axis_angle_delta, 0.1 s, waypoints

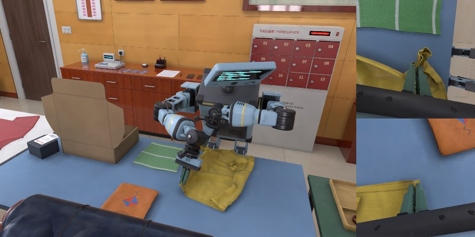R 694 -99 813, 38 -16 -91, -14 -98 11, 4. L 405 -68 856, -3 -25 -97, -99 17 -1, 4. Base. Camera 1572 163 1536, -87 -28 -41, -32 95 1

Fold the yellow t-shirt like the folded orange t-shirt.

right position: 0.4 1.8 1.0; rotation: -0.96 -0.27 0.01 1.6; gripper: 0.5
left position: 0.8 4.3 2.4; rotation: -0.96 0.29 0.02 2.1; gripper: 0.5
base: 0.0 -0.1 0.0
